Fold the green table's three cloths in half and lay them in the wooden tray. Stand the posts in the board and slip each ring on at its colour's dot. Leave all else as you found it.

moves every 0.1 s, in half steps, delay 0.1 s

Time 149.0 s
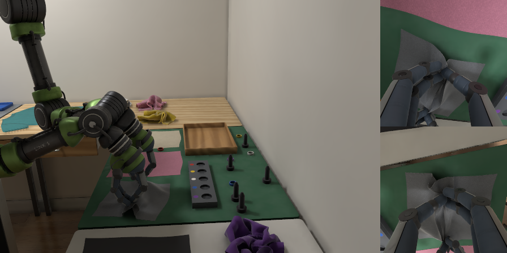C519 R456618442500600500400500505000t500497643i512508645m488509645e356584428 L459618473500600500599500514000t500504645i512489644m488493647e376581524

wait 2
R498496500 L498498500
R498494500 L498494500
R498490500 L498490502
R500486502 L498486502
R500480502 L496480503
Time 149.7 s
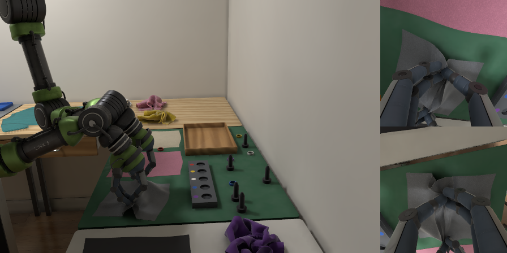C519 R456618441500600500400500505000t500497643i512508645m488509645e356584428 L459617473500600500599500514000t500504645i512489644m488493647e376581524

R500474502 L496474501
R500470500 L496470501
R500468500 L496468501
R500466500 L496466501
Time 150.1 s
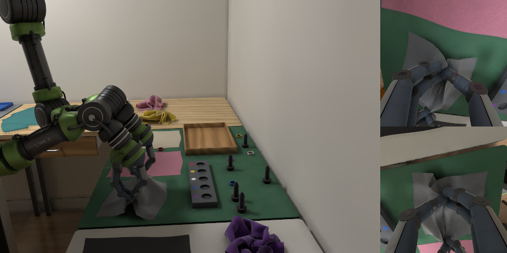C519 R457614442500600500400500505000t500497643i512508645m488509645e358584428 L458613474500600500599500514000t500504645i512489644m488493647e377581524

R500466500 L496466503
R502464500 L496466503
R502464502 L496464503
R502464502 L498464500
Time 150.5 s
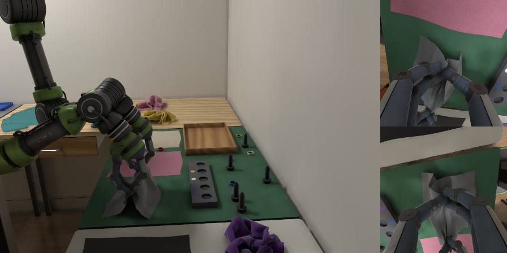C519 R457608441500600500400500505000t500497643i512508645m488509645e360584429 L458608474500600500599500514000t500504645i512489644m488493647e378581523

R500464502 L498464500
R500466500 L496466501
R500466500 L496466501
R500466500 L496466503
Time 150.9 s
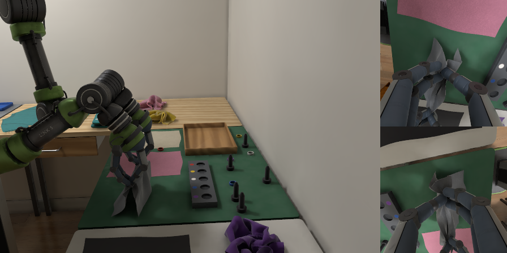C519 R458602441500600500400500505000t500497643i512508645m488509645e364584429 L458602474500600500599500514000t500504645i512489644m488493647e379580522

R500464500 L496464503
R502464500 L496464503
R502464500 L496464501
R502464500 L496466501
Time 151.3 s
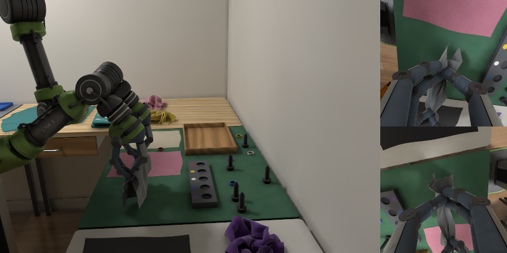C519 R458596441500600500400500505000t500497643i512508645m488509645e367584430 L458596474500600500599500514000t500504645i512489644m488493647e381580520

R500466500 L496466501
R500466502 L496468503
R500470502 L496468501
R500474502 L496474501
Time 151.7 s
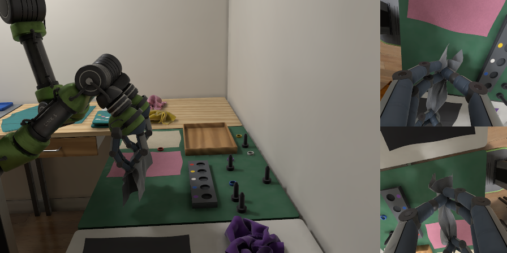C519 R458591441500600500400500505000t500497643i512508645m488509645e371584430 L457591474500600500599500514000t500504645i512489644m488493647e382579519

R500478500 L496478501
R500484500 L498484502
R498488500 L498488502
hold
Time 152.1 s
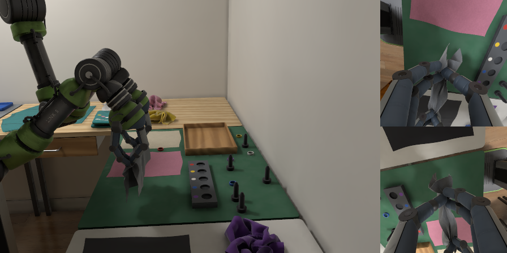C519 R459588441500600500400500505000t500497643i512508645m488509645e373584431 L457588474500600500599500514000t500504645i512489644m488493647e383578518

hold
hold
hold
hold
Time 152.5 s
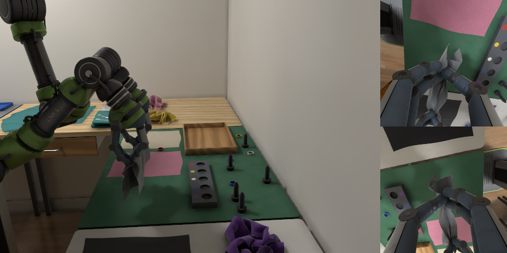C519 R459588441500600500400500505000t500497643i512508645m488509645e373584431 L457588474500600500599500514000t500504645i512489644m488493647e384578518

hold
B500503500
B500514500
B500528500
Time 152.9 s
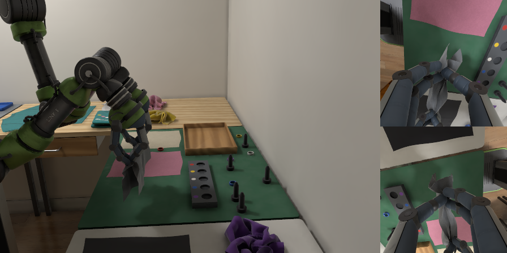C519 R459588442500600500400500505000t500497643i512508645m488509645e373584431 L457588474500600500599500514000t500504645i512489644m488493647e384578518

B500542499
B500552499
B500558500
B500559500
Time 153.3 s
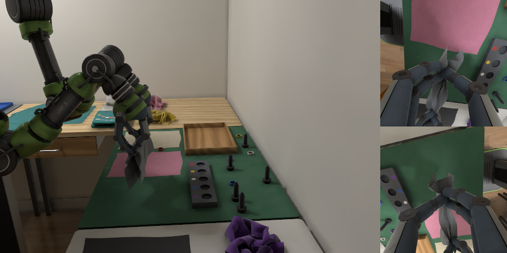C519 R458588461500600500400500505000t500497643i512508645m488509645e372584447 L456588494500600500599500514000t500504645i512489644m488493647e383578535

B500557499
R499500494 B500551499
B500540500
B500527500
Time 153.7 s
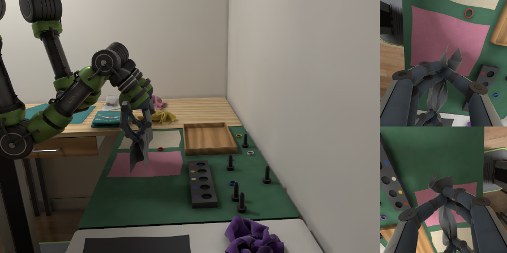C519 R456588485500600500400500505000t500497643i512508645m488509645e371584472 L455588517500600499599500514000t500504645i512489644m488493647e382578559

L499498494502500500500 B500513500
L498500490
hold
hold
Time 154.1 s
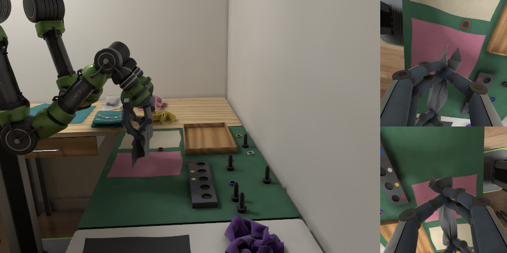C519 R456588489500600500400500505000t500497643i512508645m488509645e371584479 L455588522500600500599500514000t500504645i512489644m488493647e382578566

hold
hold
hold
hold
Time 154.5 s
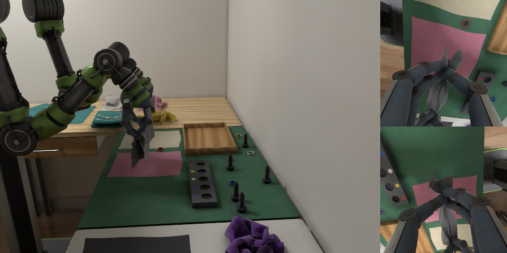C519 R456588489500600500400500505000t500497643i512508645m488509645e371584479 L455588522500600500599500514000t500504645i512489644m488493647e381578566

hold
hold
hold
hold
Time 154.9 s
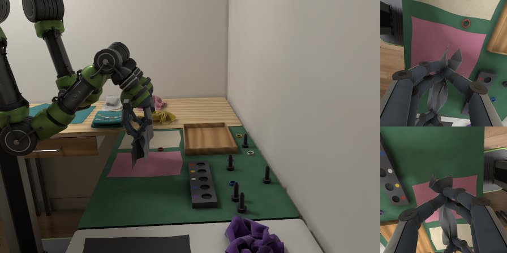C519 R456588489500600500400500505000t500497643i512508645m488509645e371584479 L455588522500600500599500514000t500504645i512489644m488493647e381578566

hold
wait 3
R501498506 L501498506
R506498511 L506498511
R515498522500500498500 L515498522500500498500
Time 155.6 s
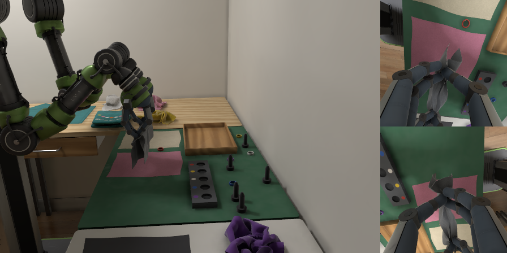C519 R457588489500600500400500505000t500497643i512508645m488509645e371584479 L455588522500600500599500514000t500504645i512489644m488493647e382578566

R525498533 L525500533
R535498545499500496500 L535500545499500496500
R545498554501500494500 L543500556501500494500
R552498565501500494500 L553498567
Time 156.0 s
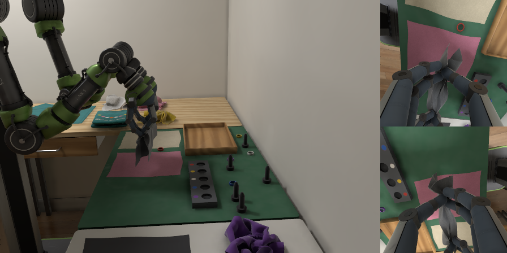C519 R461588495501600500400501505000t500497643i512508645m488509645e376583481 L460588527501600500599499514000t500504645i512489644m488493647e383578568

R557498572501500494500 L557498572501500492500
R560498576501500492500 L562498576
R562498578501500492500 L562498578501500492500
R562498578501500492500 L563498579501500492500
